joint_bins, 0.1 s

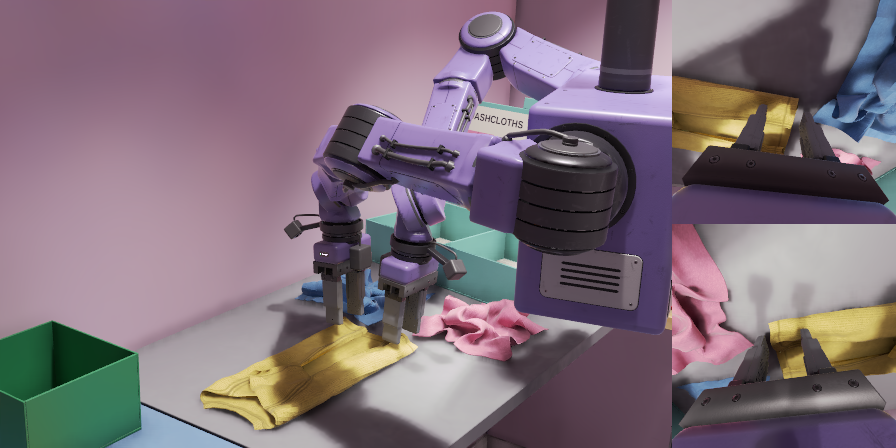R joints 112 32 44 128 -85 -61 124, 360 -119 38, 9 0 -100, 23 97 2, 46. L joints 93 -21 56 51 -36 -82 -106, 467 -144 39, -8 3 -100, -23 -97 -2, 47. Torso joints 761. Base. Camera -93 1200 625, 38 -88 -29, -92 -40 2

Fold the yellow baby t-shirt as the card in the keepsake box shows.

125 129 127 128 122 130 129 125 124 127 131 125 123 125 130 127 128 128 128 128
